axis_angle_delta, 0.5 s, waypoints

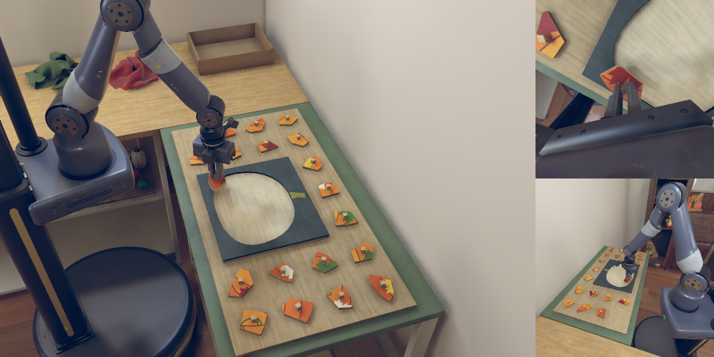R 368 -209 886, 0 1 -100, 61 -79 -1, 11. Base. Camera -106 -1264 1915, 39 63 -67, 85 -53 0

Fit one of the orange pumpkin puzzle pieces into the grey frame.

position: -2.5 -14.3 -0.2; rotation: -0.01 -0.01 1.00 34.7; gripper: 0.0
